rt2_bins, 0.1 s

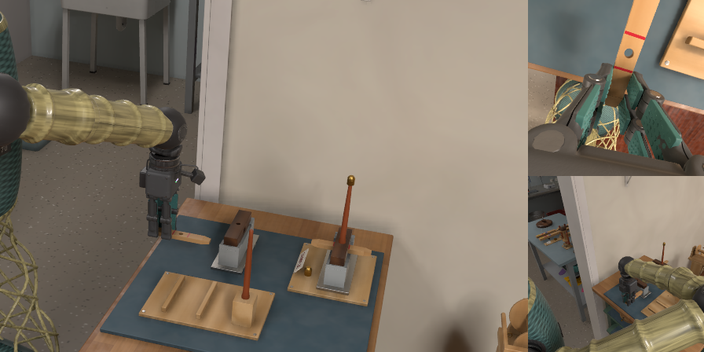R 568 79 86, 0 0 -100, 23 -97 0, 19. Camera 1368 -1217 959, -36 82 -43, 89 44 8

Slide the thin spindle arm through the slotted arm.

0 127 145 129 128 128 128 234
